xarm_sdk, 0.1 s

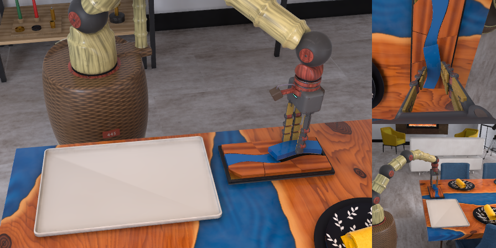R 691 400 846, 0 -1 -100, -100 7 0, 40. Base. Camera 1505 -245 1678, -73 30 -62, 37 93 1
arm.set_servo_cartesian([691.3, 400.0, 846.5, 179.8, -0.4, -94.0])
arm.set_gripper_position(258)
base.move(0.0, 0.0, 0.0)

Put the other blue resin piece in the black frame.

arm.set_servo_cartesian([692.3, 405.3, 845.9, 179.9, -0.3, -94.0])
arm.set_gripper_position(176)
base.move(0.0, -0.1, 0.0)
